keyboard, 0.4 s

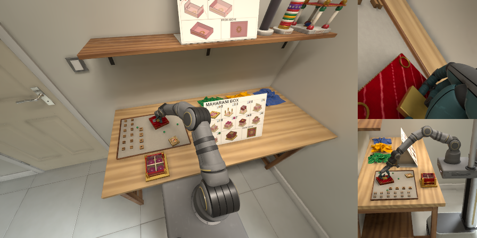R -155 692 607, 0 100 0, -55 0 84, 22, tips 13 14 91, 14 60 91, 5 36 62. Base. Camera 715, 0 75 67, 100 0 0

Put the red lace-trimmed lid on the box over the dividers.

> x4 thumb 0 4 0 index 0 -2 -1 middle 0 0 -4
